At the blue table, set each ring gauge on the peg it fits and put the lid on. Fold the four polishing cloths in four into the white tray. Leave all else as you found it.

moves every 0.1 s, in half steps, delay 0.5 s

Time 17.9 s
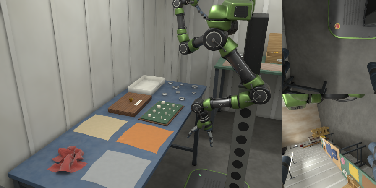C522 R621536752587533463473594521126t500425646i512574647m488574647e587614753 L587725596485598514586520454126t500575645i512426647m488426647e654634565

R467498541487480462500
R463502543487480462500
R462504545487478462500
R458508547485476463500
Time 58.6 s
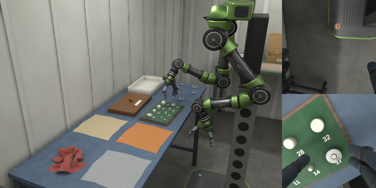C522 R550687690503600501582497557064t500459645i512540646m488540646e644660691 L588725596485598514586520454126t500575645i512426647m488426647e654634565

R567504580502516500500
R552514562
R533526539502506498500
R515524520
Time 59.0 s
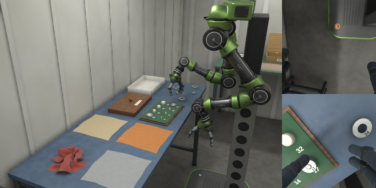C522 R562687704503600501586497550065t500458645i512540646m488541646e653659687 L588725596485598514586520454126t500575645i512426647m488426647e654634565

R504514508
hold
hold
hold
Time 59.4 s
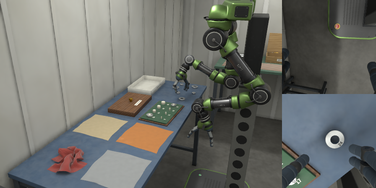C522 R574688718502600501591498542066t500458645i512541646m488541646e658657680 L588725596485598514586520454126t500575645i512426647m488426647e654634565

hold
hold
R498500498
hold
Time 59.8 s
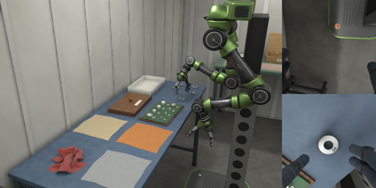C522 R576691720503600501591496541066t500458645i512541646m488541646e658657679 L588725596485598514586520454126t500575645i512426647m488426647e654634565

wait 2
R500522500
R500542500500502500500
R502554500
R502550500
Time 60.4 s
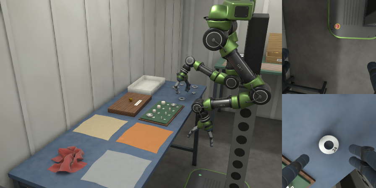C522 R576691720503600501591496541066t500458645i512541646m488541646e658657679 L588725596485598514586520454126t500575645i512426647m488426647e654634565

R502544500
R500540500
R500534500
R500530500
R500520500
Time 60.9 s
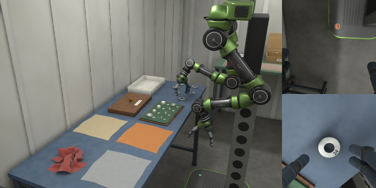C522 R576697720504600501591496541067t500458645i512541646m488541646e659657678 L588725596485598514586520454126t500575645i512426647m488426647e654634565

hold
hold
Rt500499500
hold
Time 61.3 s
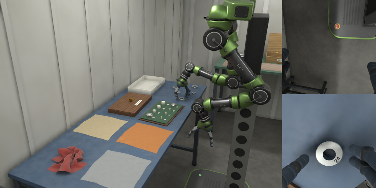C522 R576704720504600501591496541067t500458645i512541646m488541646e660656677 L588725596485598514586520454126t500575645i512426647m488426647e654634565

Rt500504500i500496500m500496500
Rt500512500i500488500m500488500
Rm500488500
Rt500512500i500488500m500488500
Rt500502500i500499500m500498500
